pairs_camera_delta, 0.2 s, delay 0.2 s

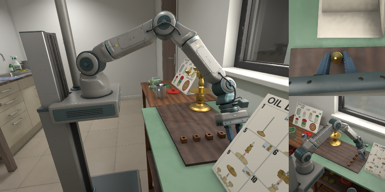R 354 181 567, 14 97 -19, -98 11 -15, 28. Base. Camera 422, -6 -94 -32

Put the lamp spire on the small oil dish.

position x=-7 y=-95 z=+56 rotation rx=+0.0 ry=+0.0 rz=+0.1 grip=-10 | base forward=+0 left=+0 turn_left=+0.0
